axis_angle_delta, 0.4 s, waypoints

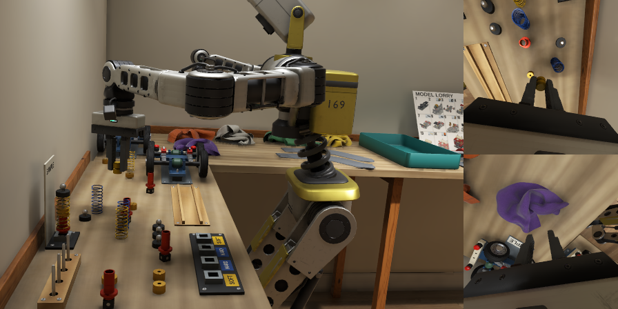R 291 -480 151, 0 0 -100, -81 59 0, 29. L 467 213 112, 0 1 -100, 96 -29 0, 19. Base. Camera 291 1311 384, -8 -98 -21, -100 6 7

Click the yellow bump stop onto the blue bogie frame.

right position: 0.0 0.0 0.0
left position: -7.1 -14.7 -0.6; rotation: 0.00 0.01 1.00 13.8; gripper: 0.0
base: 0.0 0.0 0.0
